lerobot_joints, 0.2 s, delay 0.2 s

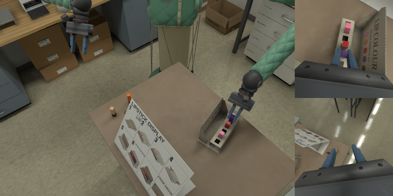R joints 106 70 -87 123 -112 83 63, 736 -382 1254, 63 -11 -77, -18 -98 0, 50. L joints 104 62 -124 107 76 -31 -158, 834 355 937, 53 -31 -79, -51 -86 -1, 19. Torso joints 696. Base. Camera 1461 97 1931, -58 -15 -80, -14 99 -8
{"right_j1.pos": 106.1, "right_j2.pos": 69.6, "right_j3.pos": -87.4, "right_j4.pos": 122.9, "right_j5.pos": -111.6, "right_j6.pos": 83.4, "right_j7.pos": 63.4, "right_grip.pos": 46, "left_j1.pos": 104.3, "left_j2.pos": 61.9, "left_j3.pos": -123.7, "left_j4.pos": 106.5, "left_j5.pos": 75.7, "left_j6.pos": -31.5, "left_j7.pos": -158.1, "left_grip.pos": 17, "t1.pos": 695.7, "forward.pos": 0.0, "left.pos": 0.0, "turn_left.pos": 0.0}

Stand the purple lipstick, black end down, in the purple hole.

{"right_j1.pos": 106.1, "right_j2.pos": 69.6, "right_j3.pos": -87.4, "right_j4.pos": 122.9, "right_j5.pos": -111.6, "right_j6.pos": 83.4, "right_j7.pos": 63.4, "right_grip.pos": 46, "left_j1.pos": 103.3, "left_j2.pos": 61.7, "left_j3.pos": -123.7, "left_j4.pos": 106.2, "left_j5.pos": 74.8, "left_j6.pos": -30.8, "left_j7.pos": -157.6, "left_grip.pos": 0, "t1.pos": 695.8, "forward.pos": 0.0, "left.pos": 0.1, "turn_left.pos": 0.0}
